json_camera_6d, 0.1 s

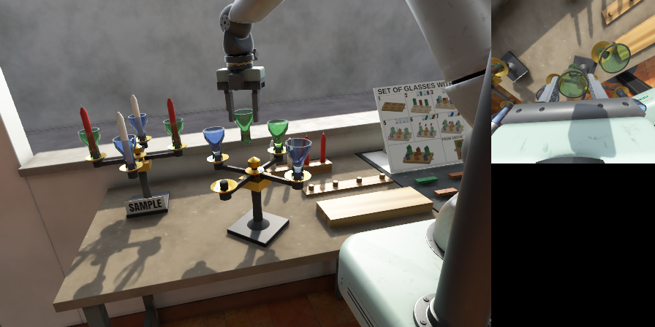R -4 -120 803, 8 91 40, 95 6 -32, 55. Base. Camera 488, -7 -91 -40
{"arm": {"position": [-0.004, -0.120, 0.803], "rotation": [0.318, -0.400, 0.860, 0.945, 0.062, -0.321], "gripper": 0.055}, "base": [0.000, 0.000, 0.000]}

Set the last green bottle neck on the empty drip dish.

{"arm": {"position": [-0.011, -0.111, 0.746], "rotation": [0.318, -0.401, 0.859, 0.946, 0.068, -0.318], "gripper": 0.051}, "base": [0.000, 0.000, 0.000]}
